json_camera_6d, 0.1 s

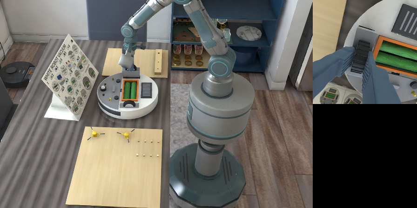R -144 -202 2023, -3 76 65, 1 65 -76, 19. Base. Camera 2103, 2 -74 -67
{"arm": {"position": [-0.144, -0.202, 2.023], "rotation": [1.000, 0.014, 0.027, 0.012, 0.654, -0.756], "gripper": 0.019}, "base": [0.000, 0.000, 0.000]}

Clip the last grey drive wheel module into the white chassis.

{"arm": {"position": [-0.144, -0.198, 2.026], "rotation": [1.000, 0.014, 0.028, 0.012, 0.655, -0.756], "gripper": 0.000}, "base": [0.000, 0.000, 0.000]}
